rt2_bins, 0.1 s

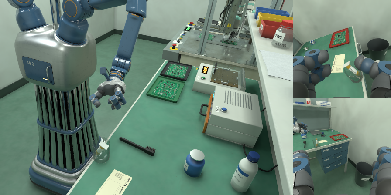R 410 -63 296, 57 82 -7, 82 -57 -1, 115, tips 0 -72 116, 15 70 117, -15 70 117. L 423 525 212, 95 15 -28, 6 -95 -32, 40, tips 0 32 108, 15 -30 110, -15 -30 109. Camera 1004 838 672, -81 -23 -54, -33 94 9

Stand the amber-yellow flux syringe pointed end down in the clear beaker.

1 128 128 128 128 128 128 0 128 128 128 128 128 128 128 128 128 128 128 128 128 128 128 167 128 128 128 128 128 128 128 128 128
